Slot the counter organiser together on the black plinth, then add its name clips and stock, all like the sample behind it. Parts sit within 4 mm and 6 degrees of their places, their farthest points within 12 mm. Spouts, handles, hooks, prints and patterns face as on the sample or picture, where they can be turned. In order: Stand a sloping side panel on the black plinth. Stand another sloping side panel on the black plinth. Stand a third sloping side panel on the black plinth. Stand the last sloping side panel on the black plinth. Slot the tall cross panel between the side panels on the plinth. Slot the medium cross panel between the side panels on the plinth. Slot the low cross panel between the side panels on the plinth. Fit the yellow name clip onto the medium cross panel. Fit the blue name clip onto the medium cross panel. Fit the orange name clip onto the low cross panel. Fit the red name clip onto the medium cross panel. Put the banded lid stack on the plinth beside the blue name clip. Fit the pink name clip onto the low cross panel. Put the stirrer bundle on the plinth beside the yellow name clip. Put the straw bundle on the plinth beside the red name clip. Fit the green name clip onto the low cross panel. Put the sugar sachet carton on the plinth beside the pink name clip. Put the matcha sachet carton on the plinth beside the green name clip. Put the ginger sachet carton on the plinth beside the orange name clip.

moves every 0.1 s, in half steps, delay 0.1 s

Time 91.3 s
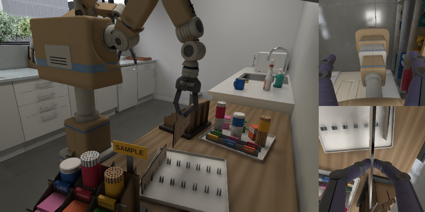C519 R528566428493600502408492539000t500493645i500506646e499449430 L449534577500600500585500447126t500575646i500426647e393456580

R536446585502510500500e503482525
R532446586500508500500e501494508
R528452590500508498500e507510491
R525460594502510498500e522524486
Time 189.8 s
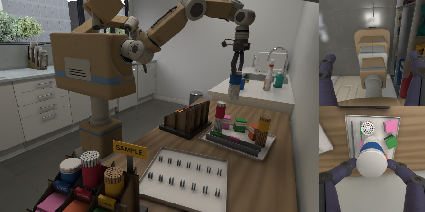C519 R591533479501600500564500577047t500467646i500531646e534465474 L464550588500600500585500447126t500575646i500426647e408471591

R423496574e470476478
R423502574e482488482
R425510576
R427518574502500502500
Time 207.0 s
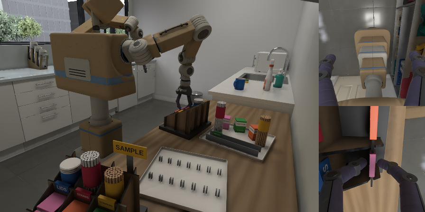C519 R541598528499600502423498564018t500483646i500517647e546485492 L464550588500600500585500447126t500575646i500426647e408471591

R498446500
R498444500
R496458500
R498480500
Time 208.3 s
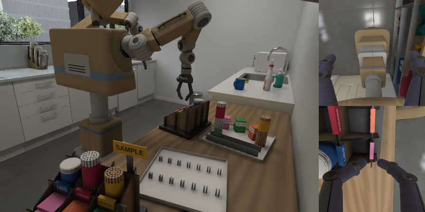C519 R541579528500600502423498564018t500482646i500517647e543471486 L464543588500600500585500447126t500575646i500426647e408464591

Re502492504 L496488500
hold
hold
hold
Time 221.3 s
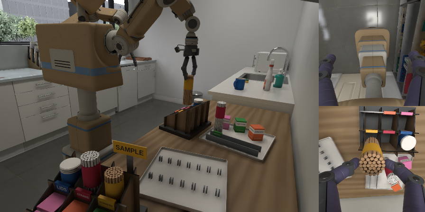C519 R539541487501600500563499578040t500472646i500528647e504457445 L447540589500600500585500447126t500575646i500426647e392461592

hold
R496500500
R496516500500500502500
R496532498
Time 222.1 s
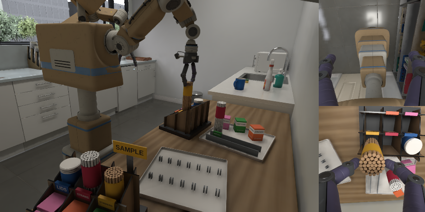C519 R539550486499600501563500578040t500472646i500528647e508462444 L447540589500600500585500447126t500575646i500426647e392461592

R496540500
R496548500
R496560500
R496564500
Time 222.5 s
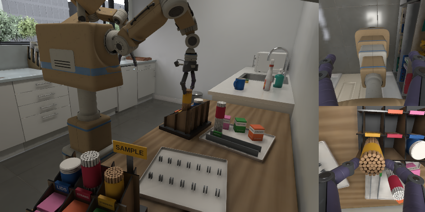C519 R539561486499600501563500578040t500472646i500528647e512467444 L447540589500600500585500447126t500575646i500426647e391461592

R496560500
R494546499
R494532499
R496522500
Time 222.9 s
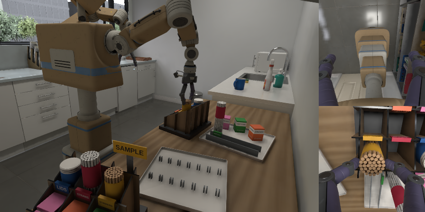C519 R539574486499600501563500578040t500472646i500528647e518475444 L447540589500600500585500447126t500575646i500426647e391461592

R498510500
hold
hold
hold
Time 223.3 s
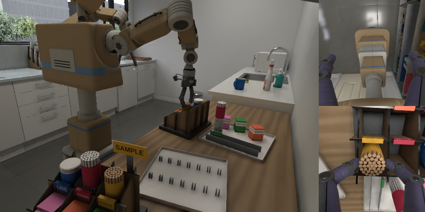C519 R538577487499600501563500578040t500472646i500528647e519477445 L447540589500600500585500447126t500575646i500426647e392461592

R498496498
R498492498500500498500
hold
R498496500
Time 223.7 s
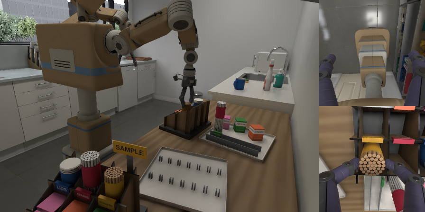C519 R539577486499600501563499578040t500472646i500528647e519477444 L447540589500600500585500447126t500575646i500426647e392461592

R496498500
R496500500
hold
hold
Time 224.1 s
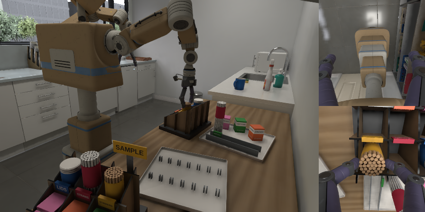C519 R539577487500600501563499578040t500472646i500528647e519477444 L447540589500600500585500447126t500575646i500426647e391461592

Rt500507498i500489497
Rt500502499i500496499
Rt500499500i500501500
Rt500497500i500503500
Rt500495500i500505500
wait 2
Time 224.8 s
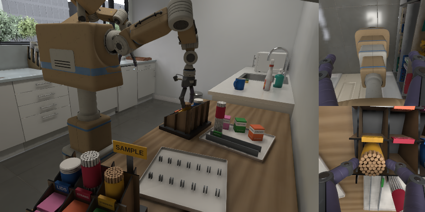C519 R539577486500600501563499578046t500469646i500531647e519477444 L447540589500600500585500447126t500575646i500426647e392461592

hold
hold
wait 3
R496492500
R496474500
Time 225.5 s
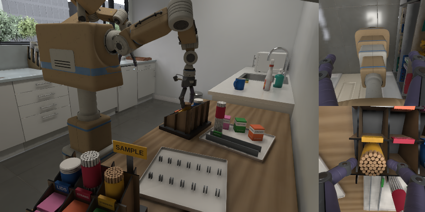C519 R539577486500600501563499578051t500466646i500534647e519477444 L447540589500600500585500447126t500575646i500426647e391461592

R500456498t500497500i500503500
R512448497
R531450496
R561464493
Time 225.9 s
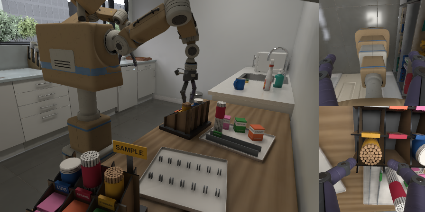C519 R541568486500600501563499578056t500464646i500536647e516473444 L447540589500600500585500447126t500575646i500426647e391461592

R586478492498502500500e526502537
R598484489e532504550
R602484490e534506558
R598484489e534506568
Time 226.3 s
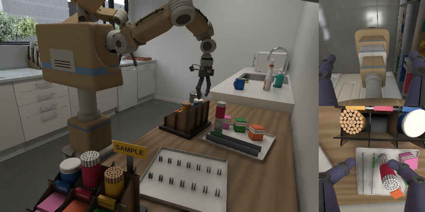C519 R561564484499600501564500577057t500463646i500537646e520472451 L447540589500600500585500447126t500575646i500426647e392461592

R594484489
R573486492
R551490494
R527494497
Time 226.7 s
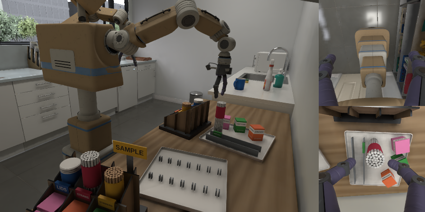C519 R579561483499600500564500577057t500463646i500537646e527473465 L447540589500600500585500447126t500575646i500426647e391461592

R506496497
hold
hold
hold
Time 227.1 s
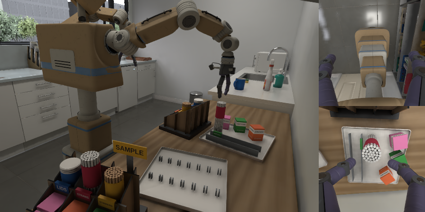C519 R582561482500600500564500577057t500463646i500537646e528474469 L447540589500600500585500447126t500575646i500426647e391461592

hold
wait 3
R496514498
R494534497
R494540497500502500500
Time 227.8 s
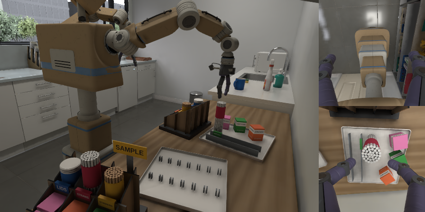C519 R582563482500600500564500577057t500463646i500537646e528475469 L447540589500600500585500447126t500575646i500426647e391461592

R496536498
R496532498
R494524497
R494512499
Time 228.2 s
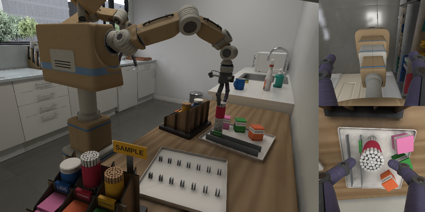C519 R582572482500600500564500576057t500463646i500537646e530480468 L447540589500600500585500447126t500575646i500426647e391461592

hold
hold
Rt500505500i500495500
hold
Ri500495500
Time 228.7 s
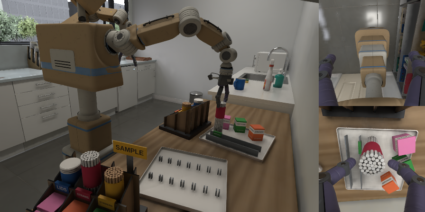C519 R582574482500600500564500577056t500464646i500536647e530481468 L447540589500600500585500447126t500575646i500426647e391461592

Rt500504500i500495500
Rt500504500i500495500
Rt500504500i500495500
Rt500504500i500495500
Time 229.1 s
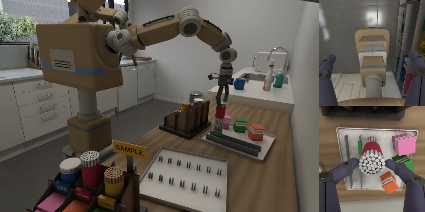C519 R582574482500600500564500576044t500470646i500530647e530481468 L447540589500600500585500447126t500575646i500426647e391461592

Rt500502500i500496499
Rt500505499i500491498
Rt500508498i500486496
R496494498i500487497
R496484498t500510498i500487497
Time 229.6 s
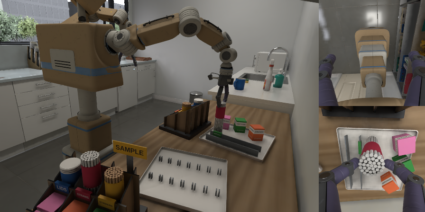C519 R582574482500600500564500577040t500471646i500528646e530481468 L447540589500600500585500447126t500575646i500426647e391461592

R494472499
R494462499
R494460499i500487497
R496472500
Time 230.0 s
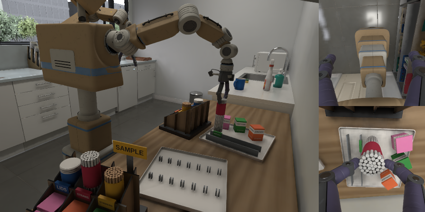C519 R582568482500600500564500577039t500472646i500528647e529478468 L447540589500600500585500447126t500575646i500426647e391461592

R496490498498500500500
R496496498
hold
R494492499
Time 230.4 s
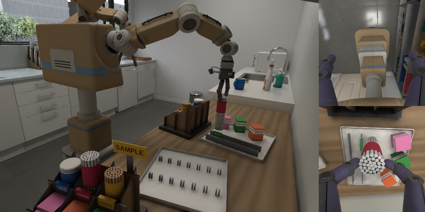C519 R582566482500600500564500577039t500472646i500528647e529477468 L447540589500600500585500447126t500575646i500426647e391461592

R492474499
R490452501
R479428508
R468410514
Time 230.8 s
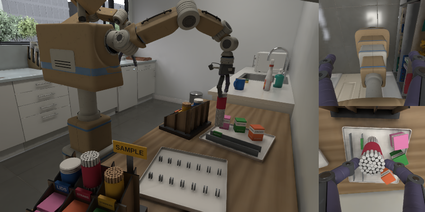C519 R581559482500600500564500576039t500472646i500528647e528474468 L447540589500600500585500447126t500575646i500426647e391461592

R457402519
R453404523
R451408523500498502500
R449418524e462448514
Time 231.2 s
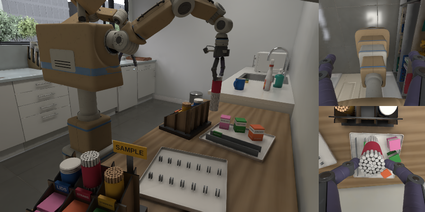C519 R573539487501600500564500577039t500472646i500528647e521462467 L447540589500600500585500447126t500575646i500426647e391461592

R438444531502500502500e462454500
R425470538502500502500e468472482
R419492539e479490473
R421506537
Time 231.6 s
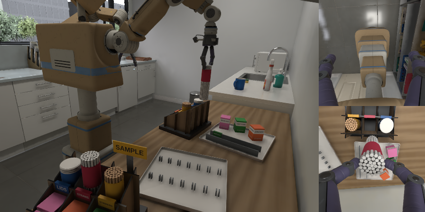C519 R559529494500600500564500577039t500472646i500528647e512453465 L447540589500600500585500447126t500575646i500426647e391461592

R444520528
R466528516
R483518508502498502500
hold
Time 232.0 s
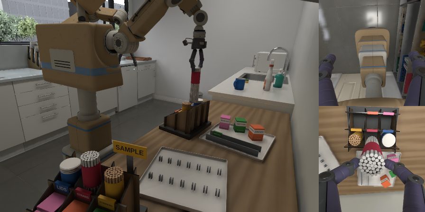C519 R549534499500600500564500577039t500472646i500528647e511454460 L447540589500600500585500447126t500575646i500426647e392461592

hold
hold
R496516498
R498536498498502498500
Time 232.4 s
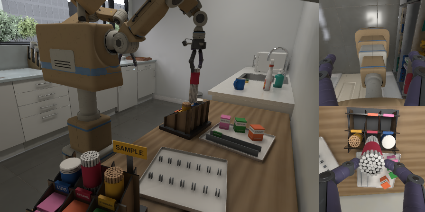C519 R549535500499600501563500578039t500472646i500528647e511455459 L447540589500600500585500447126t500575646i500426647e391461592

R498540498
R498536498
R496536498
R496536498
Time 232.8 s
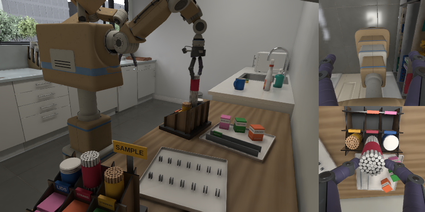C519 R550544499500600500564500577039t500472646i500528647e515459458 L447540589500600500585500447126t500575646i500426647e391461592

R496540500
R496546500
R496556498
R496564498
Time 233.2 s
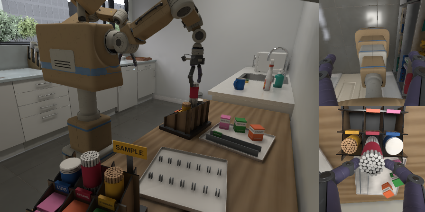C519 R549555499500600500564500577039t500472646i500528647e519465457 L447540589500600500585500447126t500575646i500426647e391461592

R496560498
R496550500
R496536500
R496522500
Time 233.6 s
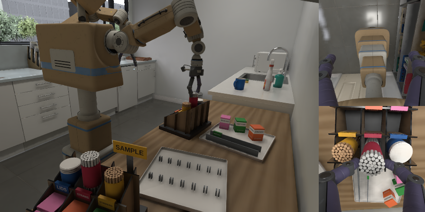C519 R549568499500600500564500577039t500472646i500528647e523472457 L447540589500600500585500447126t500575646i500426647e391461592

R496508500
hold
R496498498
hold
Rt500507498i500490498
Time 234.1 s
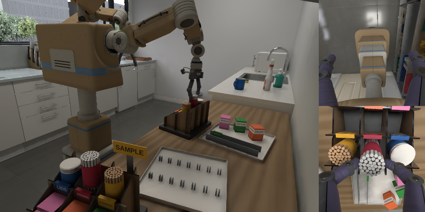C519 R549570499500600500564500577039t500472646i500528647e524474457 L447540589500600500585500447126t500575646i500426647e391461592

Rt500502499i500496499
Rt500499500i500501500
Rt500497500i500503500
Rt500495500i500505500
Rt500494500i500505500
Rt500496500
Rt500499500i500502500
